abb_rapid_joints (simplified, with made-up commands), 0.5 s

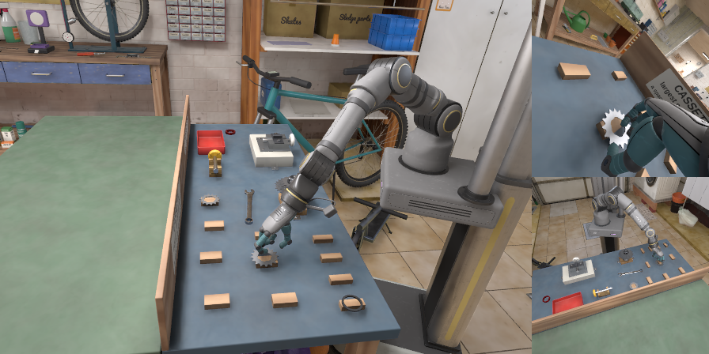R joints -41 54 19 78 -56 20 50, 413 478 824, 0 0 -100, 70 71 0, 19, tips 14 17 91, 14 61 92, 6 36 62. Torso joints 532. Base. Camera 278 1112 1377, 22 -85 -48, -96 -28 6
MoveAbsJ [-41.1,54.0,18.8,77.6,-55.8,19.8,50.2], v10, fine, tool0;
g_MoveTo 19.2;
Set_thumb [13.7,16.8,90.9];
Set_index [13.7,60.8,91.6];
Set_middle [5.6,36.5,62.1];
Set_torso [532.0];
Set_base [0.0,0.0,0.0];

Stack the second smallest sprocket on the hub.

MoveAbsJ [-42.3,55.3,17.1,77.4,-56.6,18.3,51.8], v30, fine, tool0;
g_MoveTo 12.3;
Set_thumb [13.8,21.4,91.0];
Set_index [14.1,55.6,91.2];
Set_middle [5.6,36.5,61.6];
Set_base [0.1,0.1,0.0];
